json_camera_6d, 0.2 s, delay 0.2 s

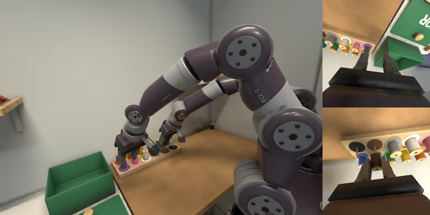R 16 170 777, -29 71 64, -78 21 -59, 31. L -122 183 536, -27 79 55, -71 22 -66, 41. Base. Camera 1246, -7 -97 -25
{"right": {"position": [0.016, 0.170, 0.777], "rotation": [0.551, 0.675, -0.491, -0.782, 0.212, -0.587], "gripper": 0.031}, "left": {"position": [-0.122, 0.183, 0.536], "rotation": [0.645, 0.571, -0.507, -0.715, 0.217, -0.665], "gripper": 0.041}, "base": [0.000, 0.000, 0.000]}

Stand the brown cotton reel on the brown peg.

{"right": {"position": [0.017, 0.177, 0.779], "rotation": [0.551, 0.676, -0.490, -0.782, 0.211, -0.587], "gripper": 0.029}, "left": {"position": [-0.122, 0.183, 0.536], "rotation": [0.645, 0.572, -0.507, -0.715, 0.216, -0.665], "gripper": 0.041}, "base": [0.000, 0.000, 0.000]}
